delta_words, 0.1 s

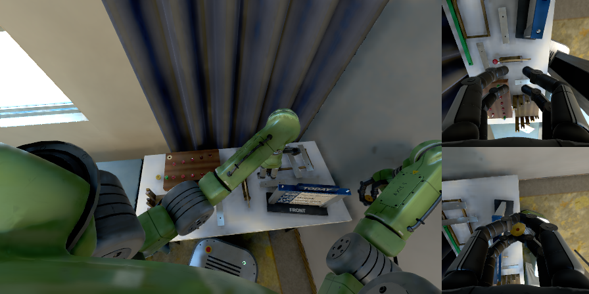R 505 610 188, 2 100 -4, 5 -4 -100, 0, tips 20 2 143, 18 8 148, -18 5 146, -18 -1 143. L 159 602 294, 1 100 1, 0 1 -100, 22, tips 19 19 146, 18 -19 147, -18 -19 147, -18 19 147. Base. Camera 889, 0 84 55, 100 0 0

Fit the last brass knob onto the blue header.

R left 23 down 12 away 36 tipnear 3 ccw 3 tipright 2t499527479i500450455m500456461r500538467 L left 47 down 9 away 28 tipnear 1 ccw 1 tipleft 1 open 1t500500500i500500500m500500500r500500500 B500500500
